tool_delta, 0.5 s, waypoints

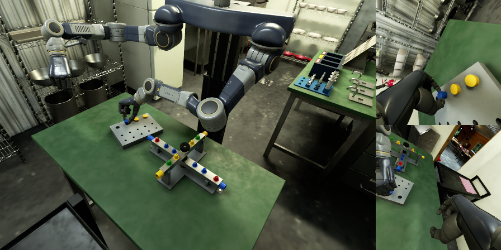R -462 470 752, 0 100 0, 36 0 -93, 21, tips 15 22 124, 15 72 125, 7 44 74, -10 40 66, -21 40 59. L -251 625 766, -27 90 -34, 78 0 -62, 7, tips 15 -32 124, 15 -64 125, 6 -44 65, -10 -41 58, -21 -40 52. Base. Camera 1527, 4 64 77, 100 -6 0

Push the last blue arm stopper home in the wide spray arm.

Rt501500500i500500500m500500500r500500500l500500499 L480552460498513486493t502485495i502514495m500499498r500498498l500499499 B500500500
